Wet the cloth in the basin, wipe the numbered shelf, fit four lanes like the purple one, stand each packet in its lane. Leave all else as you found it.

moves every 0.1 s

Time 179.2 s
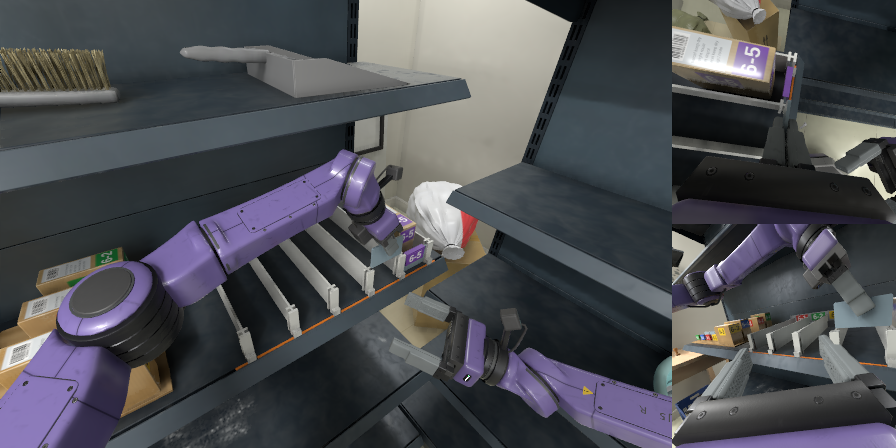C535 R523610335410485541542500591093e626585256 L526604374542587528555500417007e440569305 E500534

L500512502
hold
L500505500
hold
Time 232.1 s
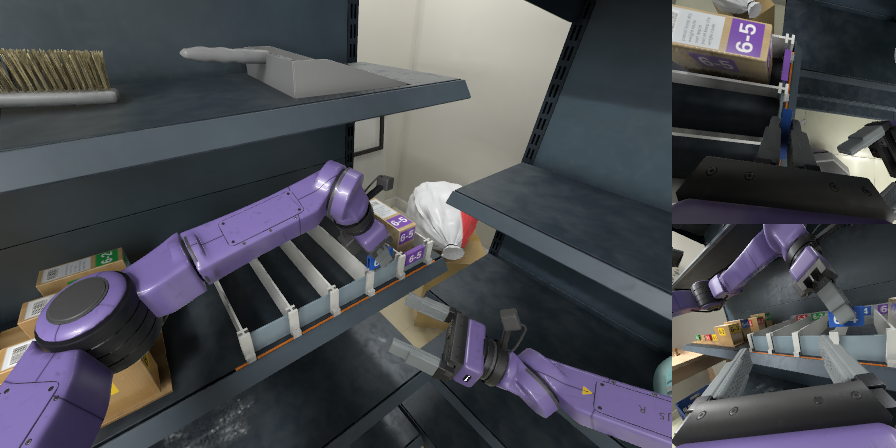C535 R523610335410485541542500591093e626585256 L522607371543587526553499415015e431573306 E500534

L518506516
hold
hold
hold
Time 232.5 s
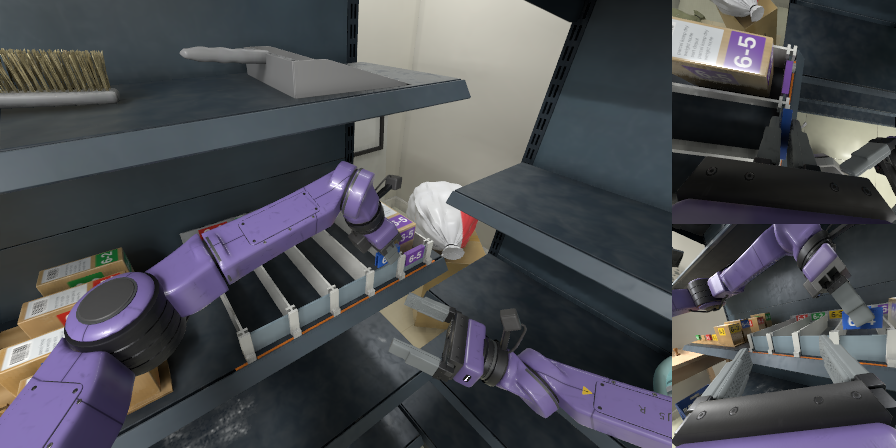C535 R523610335410485541542500591093e626585256 L526608374542586527554500416015e439573306 E500534

hold
L500500500
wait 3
L499503501
L499507502
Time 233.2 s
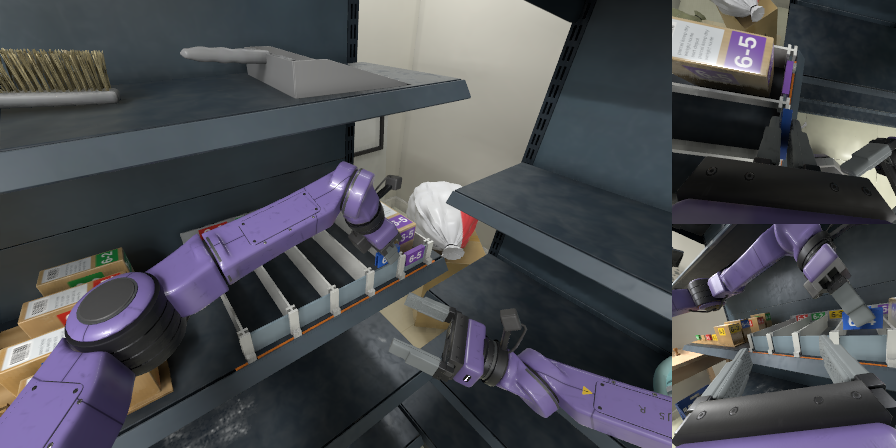C535 R523610335410485541542500591093e626585256 L526608374542586527554500416015e439574306 E500534

L499510502
L499511501
L499511501
L499510500
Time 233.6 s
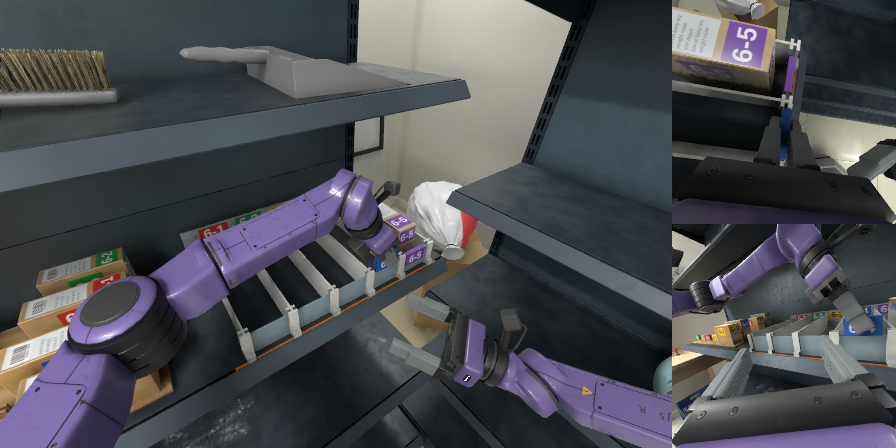C535 R523610335410485541542500591093e626585256 L525612374542586527554500416015e439575306 E500534

hold
hold
L500501500
hold
hold
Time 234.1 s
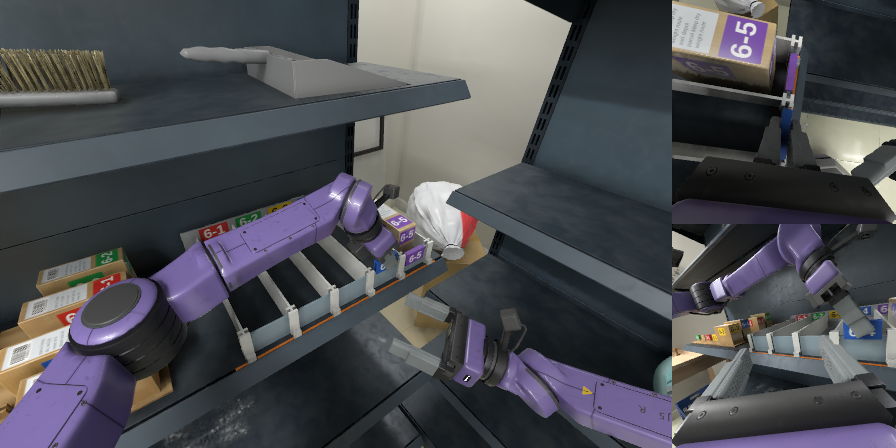C535 R523610335410485541542500591093e626585256 L525613375542586527554500416015e438576306 E500534

L500507499
L500513499
L500517499
L500515500
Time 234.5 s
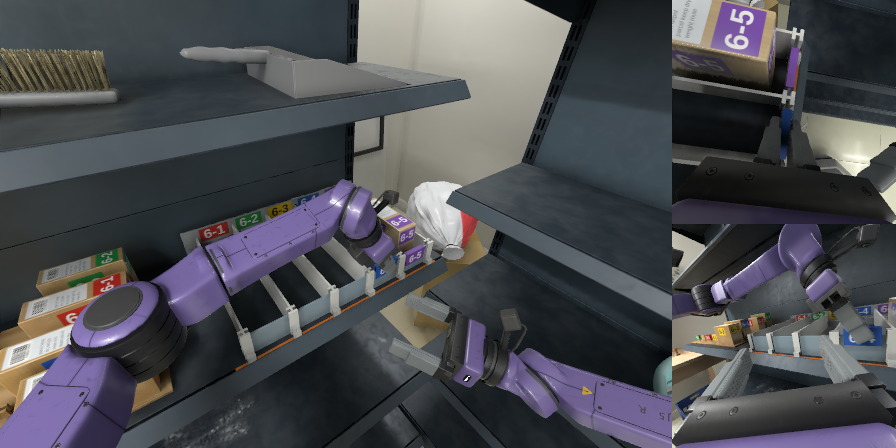C535 R523610335410485541542500591093e626585256 L525617374542586527554500416015e438578306 E500534

L500510500
L500506500500499500513
hold
hold
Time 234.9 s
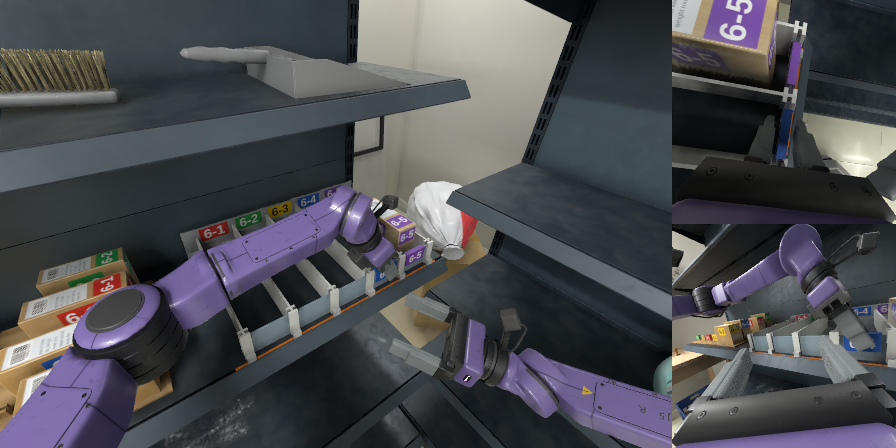C535 R523610335410485541542500591093e626585256 L525619374542586528555500417028e438579306 E500534

hold
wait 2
L500489500
L500478500
L501470500
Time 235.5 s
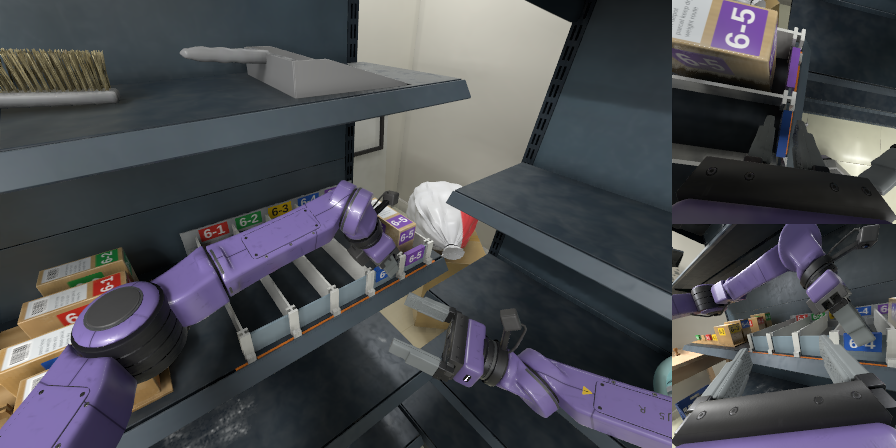C535 R523610335410485541542500591093e626585256 L525615374542586528555500417028e438578306 E500534

L500470499
L492476495e491492499
L480483490500501500500
L464485482
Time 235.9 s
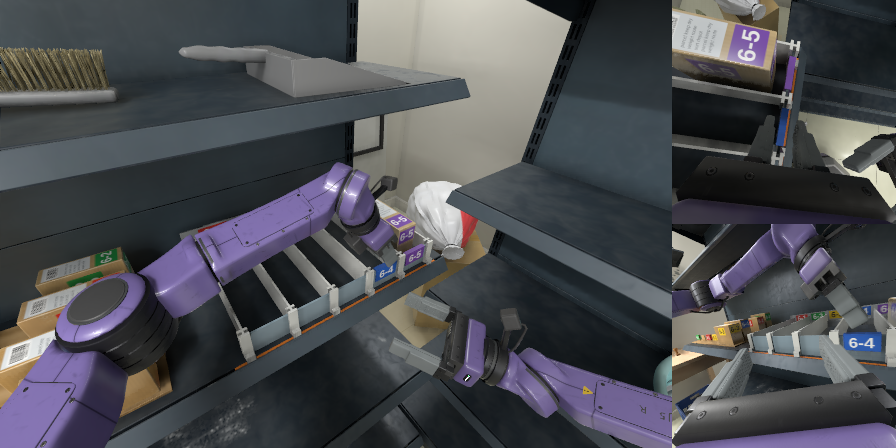C535 R523610335410485541542500591093e626584256 L522607373542586528555500416028e436574306 E500534

L451485476500502500500
L442484470
L437486466500502500500
L435488464
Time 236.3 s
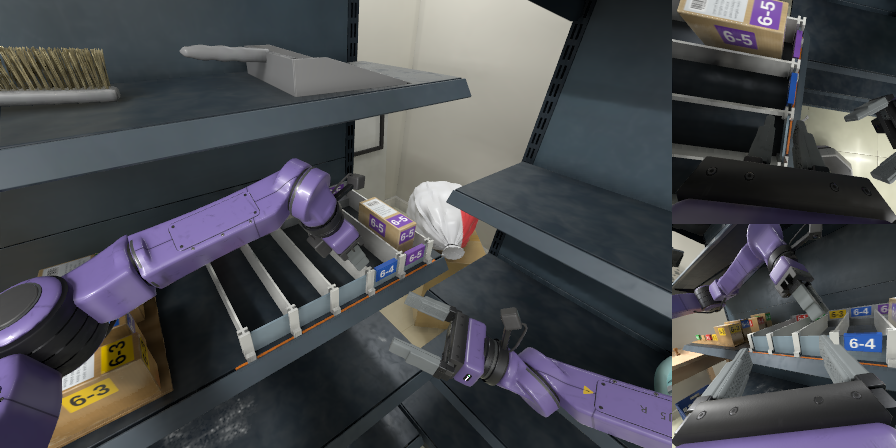C535 R524610335410485541542500591093e626585256 L505603364543586528554500416028e416573303 E500534

L434490463500502500500
L433492463500502500500
L433493462500502499500
L434494462501502499500
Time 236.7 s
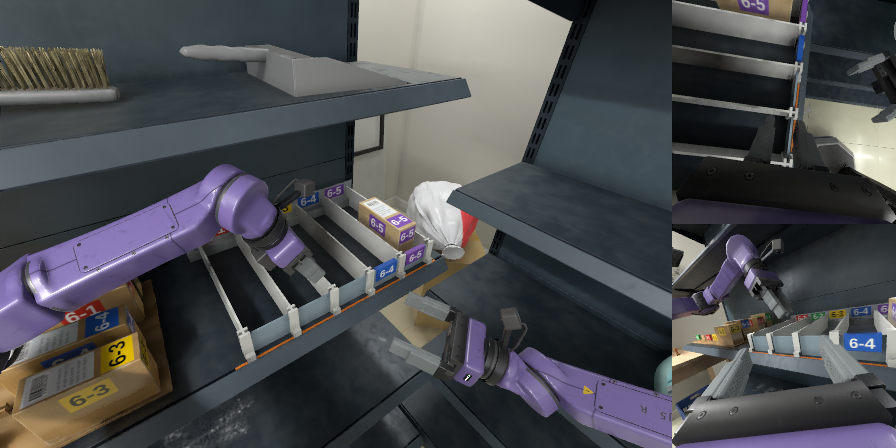C535 R524610335410485541542500591093e626585256 L484600353544585528552501415028e395573294 E500534

L435494461501501498500
L435495461501501497500
L436494460501501496500
L436495460501501496500
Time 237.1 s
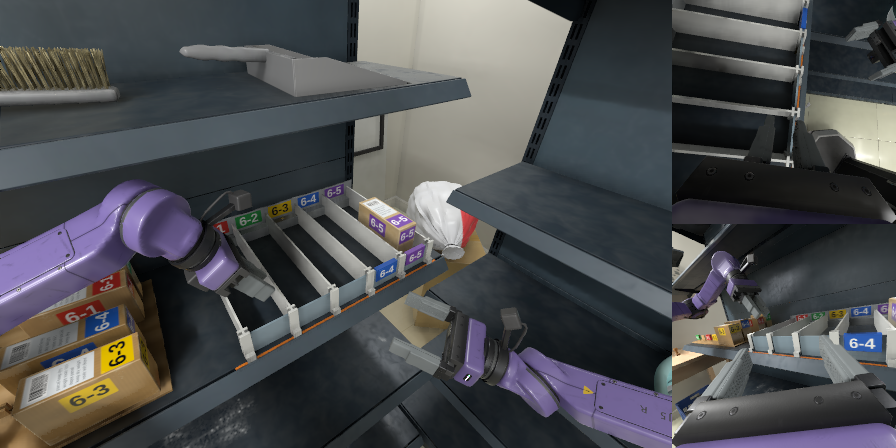C535 R524610335410485541542500591093e626585256 L464598341547583529551501414028e377575277 E500534

L437494459502501496500
L437495459502501496500
L437494459502501496500
L437495458502501495500
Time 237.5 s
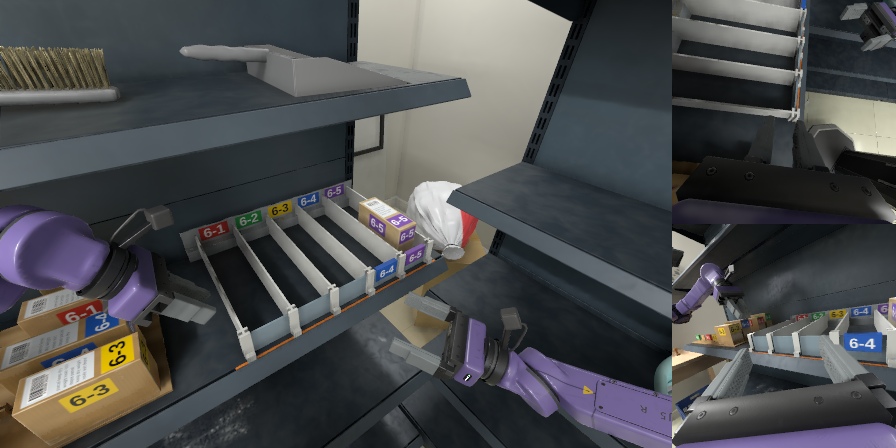C535 R524610335410485541542500591093e626585256 L444596329551580531551501414028e365578254 E500534

L437495458502500495500
L438495458502500496500e497504416
L438495458501500497500e503503422
L437496458501500498500e510500427
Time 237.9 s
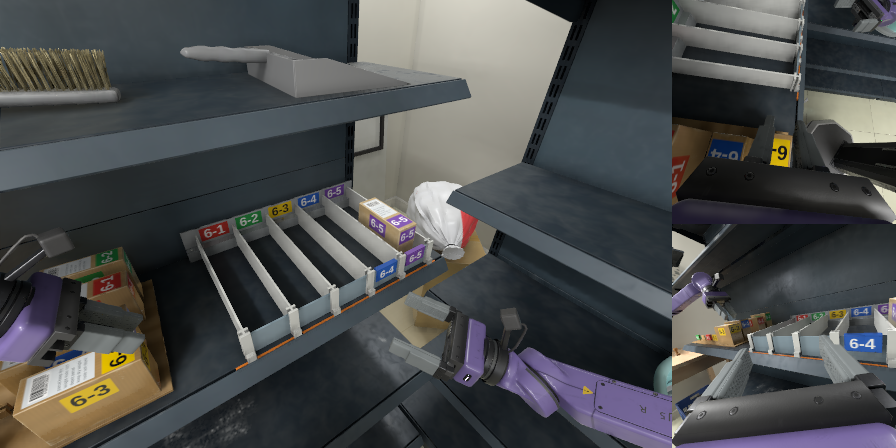C535 R524610335410485541542500591093e626585256 L424595316555577533551501414028e362580228 E500534

L436497458500500499500
L435499458499500500500
L434502458498500502500
L434508460496500505500e518495456
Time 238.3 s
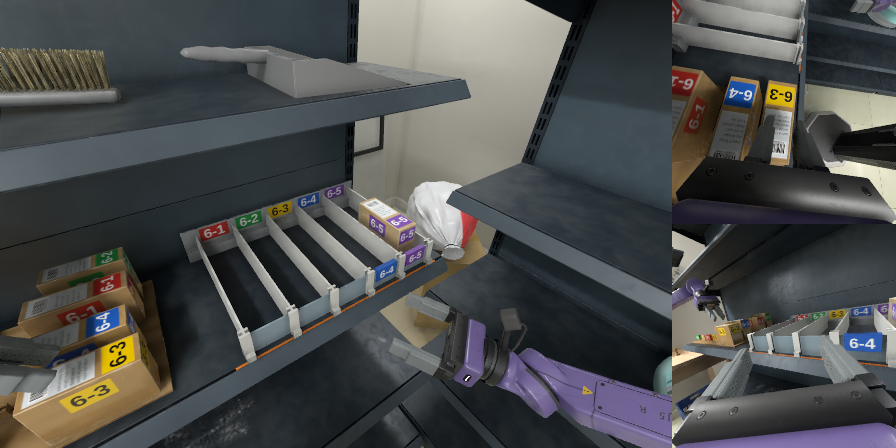C535 R524610335410485541542500591093e626585256 L404594303555577533551500414028e366581208 E500534

L433514462495499507500
L436524466494499509500
L441532470494499510500
L453534478494499509500
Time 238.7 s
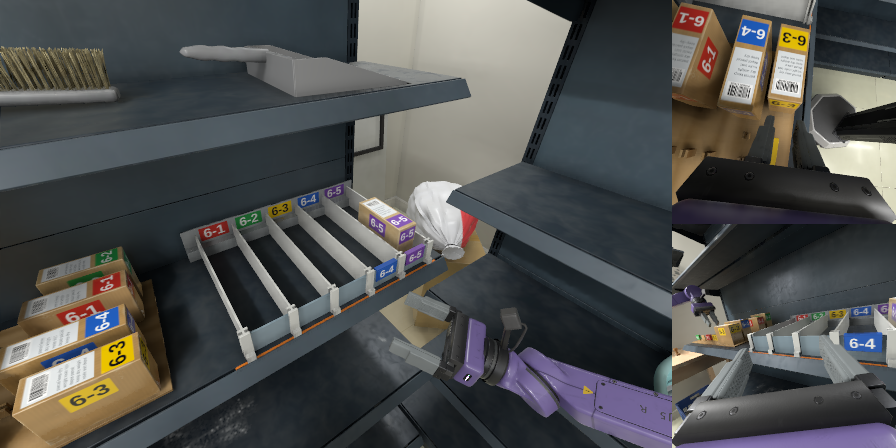C535 R523610335410485541542500591093e626585256 L385601293547583530552501415028e371578197 E500534

L465531485495500507500
L479521491496500505500
hold
hold
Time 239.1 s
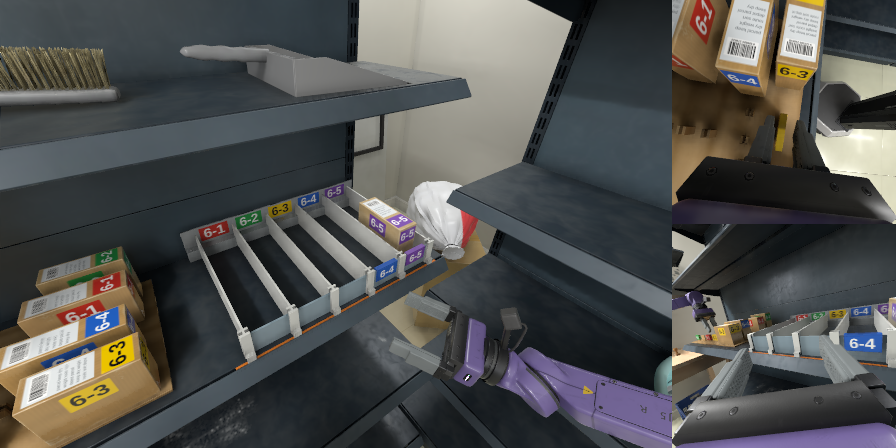C535 R524610335410485541542500591093e626585256 L378608290543586526552500415028e373577195 E500534

hold
L500500500
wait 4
L500507501
L500515501
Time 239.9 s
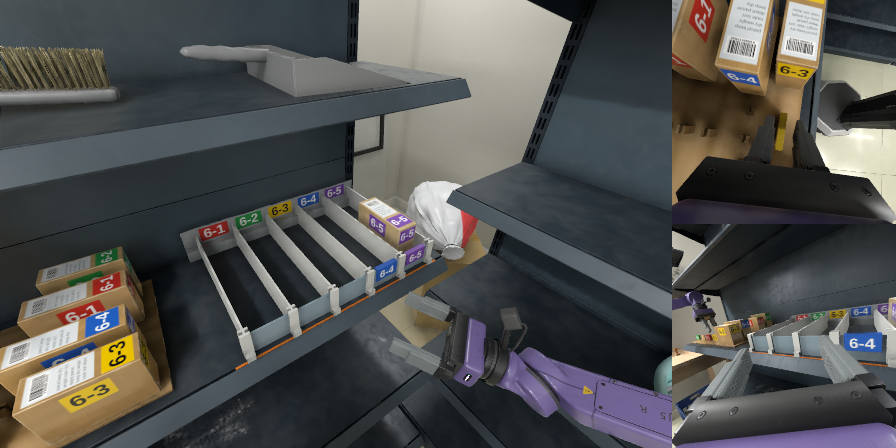C535 R523610335410485541542500591093e626585256 L378608290543587526552500415028e373577195 E500534

L500523501e502500496
L500525500
L500523499
L500519499
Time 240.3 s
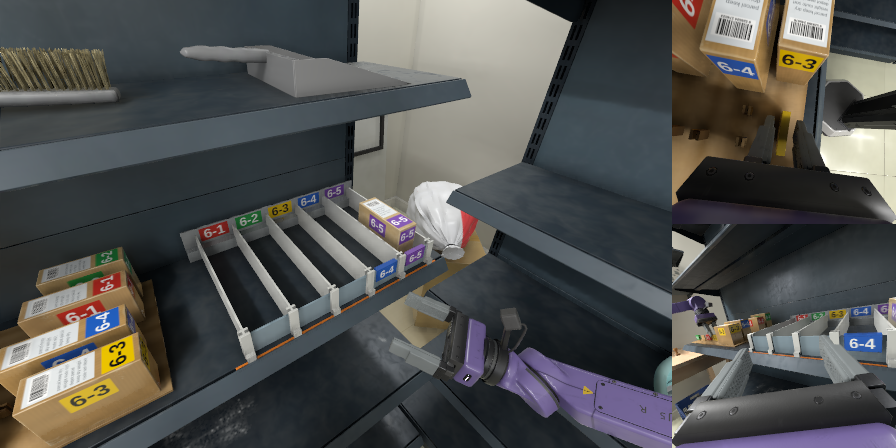C535 R524610335410485541542500591093e626585256 L378616290543587526552500415028e373577194 E500534

L500513500
hold
hold
hold
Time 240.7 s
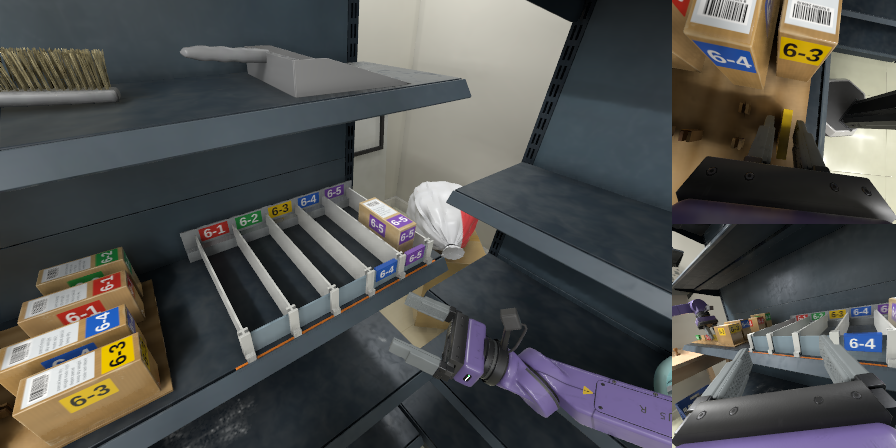C535 R524610335410485541542500591093e626585256 L378619290543587526552500415028e373578194 E500534

L500500500500500500496
hold
L500500500500500500496
hold
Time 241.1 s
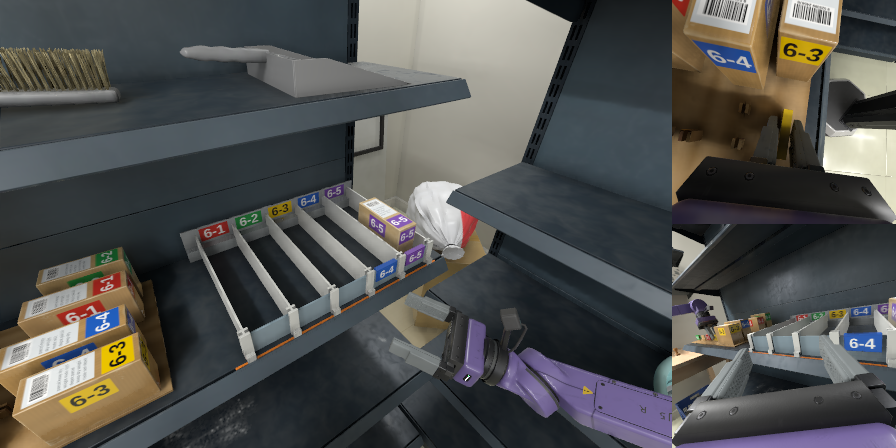C535 R524610335410485541542500591093e626585256 L378619290543587526552500415020e373578194 E500534

L500500500500500500496
hold
L500500500500500500496
hold
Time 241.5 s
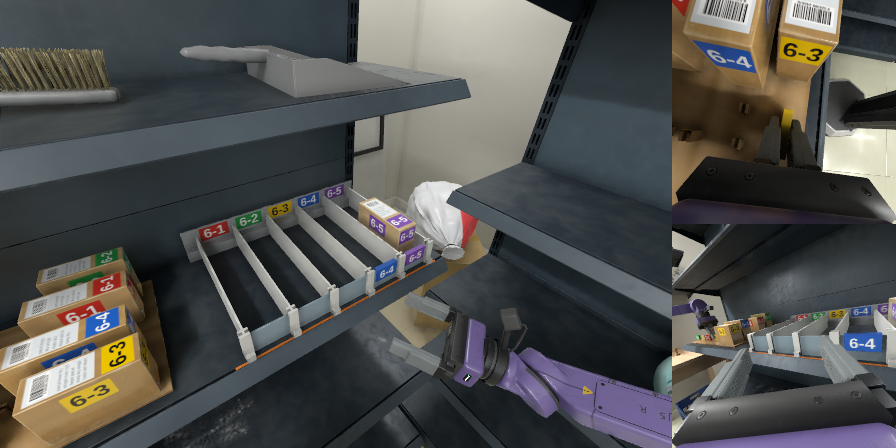C535 R523610335410485541542500591093e626585256 L378619290543587526552500415015e373578194 E500534

hold
L500500500500500500496
L500500500500500500496
L500500500500500500505
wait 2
L500491500
L500482500
L502476498
L506474494500502500500
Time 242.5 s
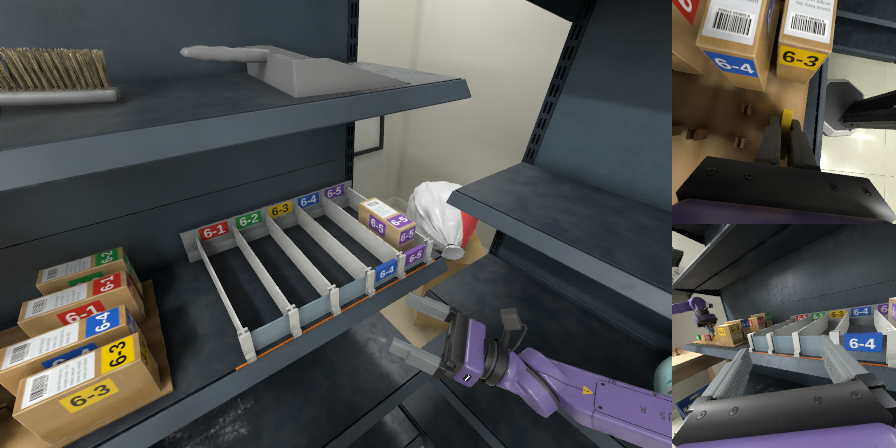C535 R524610335410485541542500591093e626585256 L378615290543587526552500415015e373577194 E500534

L516472486500505498500
L527468479500509497500
L540465476501511496500e509498488
L550465479502512495500e507501491
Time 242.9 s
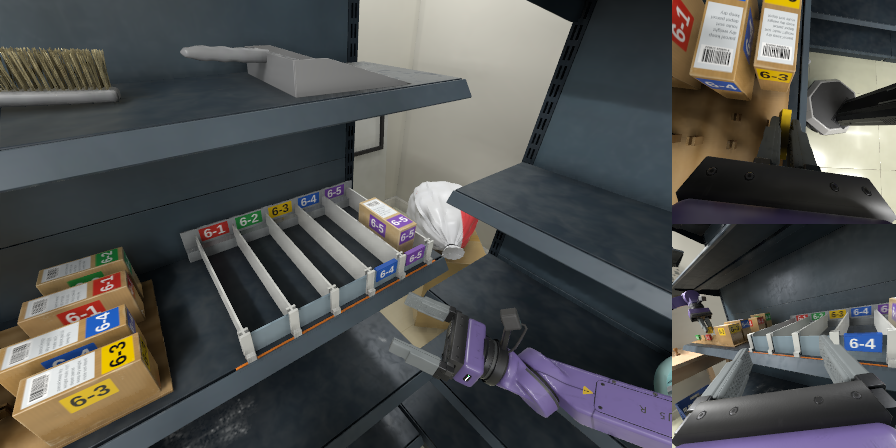C535 R524610335410485541542500591093e626585256 L384606285546586523546499411015e375577192 E500534

L558471489502512495500e501504498
L564477499502512494500e493508509
L567483512502510494500e484510522
L569488523503509493500e478509534
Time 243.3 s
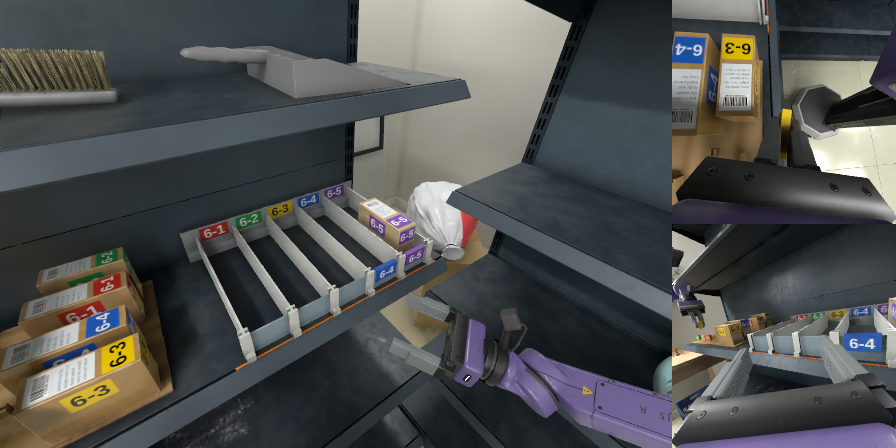C535 R523610335410485541542500591093e626585256 L403598283553583519535499406015e374579193 E500534

L569493533503506494500e474505546
L568496539503504494500
L565498544503502495500
L563500546502501495500
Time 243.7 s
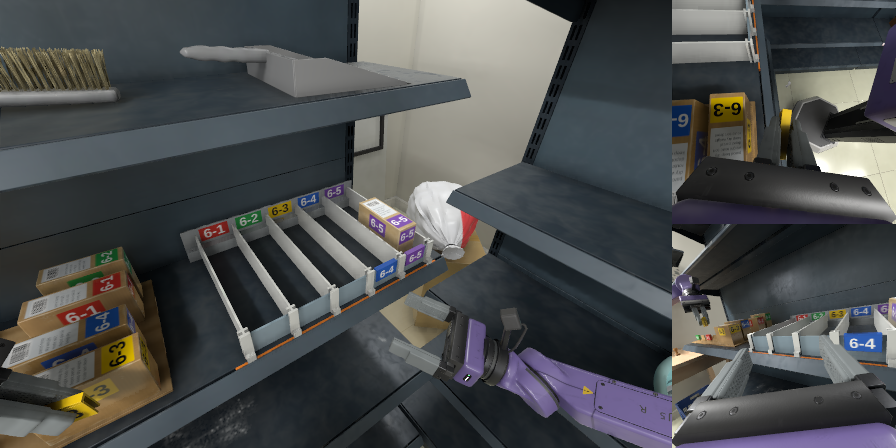C535 R523610335410485541542500591093e626585256 L424596294558579518529500404015e366580209 E500534

L561502548502500495500
L561503550
L560504551502499497500
L560505551502498498500
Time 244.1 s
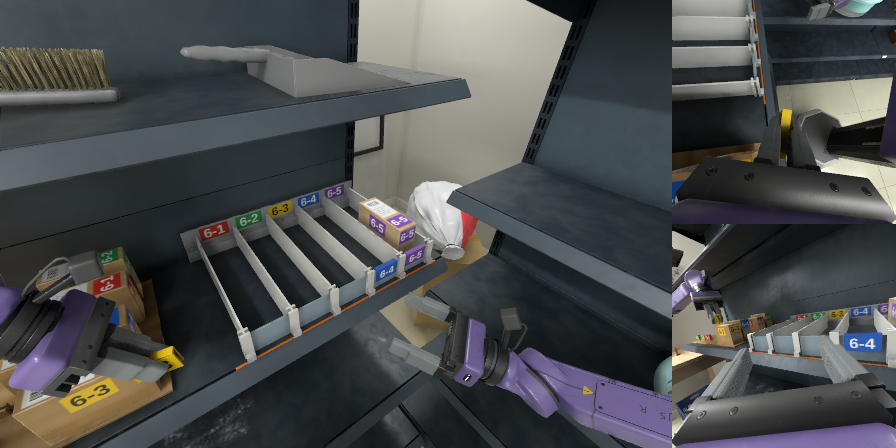C535 R524610335410485541542500591093e626585256 L442596309561577518529500404015e362579234 E500534

L559505551501497498500
L559506551501496499500
L558506551500495500500
L559507551500494501500e533502577
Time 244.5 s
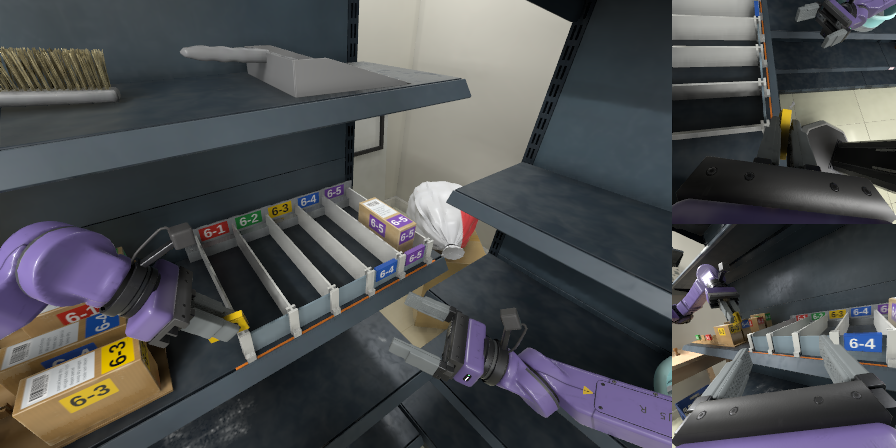C535 R524610335410485541542500591093e626585256 L461598324561576520532500405015e366579259 E500534

L559507551499493502500
L560509549498492503500
L559509549498491505500
L559511547498491506500
